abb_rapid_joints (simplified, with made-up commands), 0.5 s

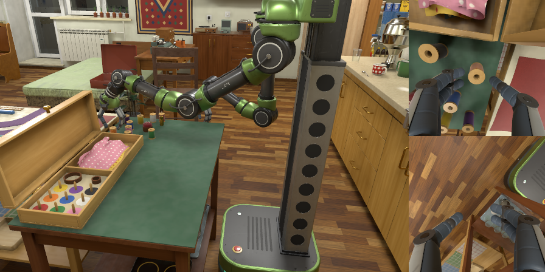R joints 26 -10 125 -14 -77 -159, 399 -406 709, 1 0 -100, -67 74 -1, 50, tips 0 -34 146, 12 32 147, -12 33 147. L joints -18 48 58 -14 -69 -159, 764 20 816, 0 0 -100, 100 4 0, 45, tips 0 31 146, 12 -30 147, -12 -31 147. Torso joints 458. Base. Camera 172 1264 1371, 12 -90 -42, -99 -14 1
T_ROB_R: MoveAbsJ [26.0,-10.1,124.7,-14.3,-76.7,-159.5], v10, fine, tool0;
T_ROB_R: g_MoveTo 49.6;
T_ROB_R: Set_thumb [0.0,-34.2,145.8];
T_ROB_R: Set_index [11.5,32.5,146.7];
T_ROB_R: Set_middle [-11.5,32.6,146.6];
T_ROB_L: MoveAbsJ [-18.4,48.2,58.5,-13.9,-69.0,-159.0], v10, fine, tool0;
T_ROB_L: g_MoveTo 44.6;
T_ROB_L: Set_thumb [0.0,31.4,145.8];
T_ROB_L: Set_index [11.5,-30.0,146.8];
T_ROB_L: Set_middle [-11.5,-30.7,147.0];
Set_torso [458.5];
Set_base [0.0,0.0,0.0];

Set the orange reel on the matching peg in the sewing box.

T_ROB_R: g_MoveTo 50.0;
T_ROB_R: Set_thumb [0.0,-34.4,145.8];
T_ROB_R: Set_index [11.5,32.7,146.7];
T_ROB_R: Set_middle [-11.5,32.9,146.6];
T_ROB_L: MoveAbsJ [-18.4,47.6,57.3,-14.1,-67.2,-158.4], v30, fine, tool0;
T_ROB_L: g_MoveTo 44.7;
T_ROB_L: Set_thumb [0.0,31.7,145.7];
T_ROB_L: Set_index [11.5,-29.8,146.8];
T_ROB_L: Set_middle [-11.5,-30.8,147.0];
Set_base [0.0,-0.1,0.0];
